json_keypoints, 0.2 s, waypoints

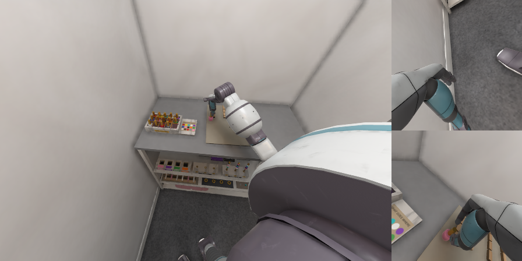R 647 -508 942, 0 0 -100, 91 -41 0, 16, tips 21 32 153, 23 84 155, 9 54 93. L 77 366 272, -48 25 -84, -85 9 51, 119, tips 22 14 152, 30 -130 154, 6 -130 154. Base. Head -32 49. Camera 102 -41 1541, 56 -35 -75, -52 -85 0
{"right": {"points": [647.1, -507.7, 1062.5, 630.4, -500.7, 942.4, 663.6, -515.7, 942.5], "thumb": [21.4, 32.1, 153.1], "index": [23.0, 83.6, 154.9], "middle": [8.9, 54.3, 92.9]}, "left": {"points": [134.8, 336.2, 373.1, 18.1, 372.2, 307.4, 136.9, 359.3, 236.4], "thumb": [21.5, 13.6, 151.9], "index": [29.9, -129.7, 153.6], "middle": [5.8, -130.2, 154.5]}, "base": [0.0, 0.0, 0.000], "head": [-0.550, 0.848]}

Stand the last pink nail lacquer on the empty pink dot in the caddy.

{"right": {"points": [647.2, -507.4, 1048.0, 635.2, -502.6, 928.0, 659.3, -513.4, 928.1], "thumb": [21.4, 38.4, 153.1], "index": [24.1, 75.5, 154.9], "middle": [8.8, 53.9, 92.7]}, "left": {"points": [135.4, 335.6, 372.9, 18.4, 371.3, 307.6, 137.3, 360.0, 236.4], "index": [29.9, -129.6, 153.6], "middle": [5.8, -130.1, 154.5]}, "base": [0.1, 0.2, 0.000], "head": [-0.537, 0.847]}
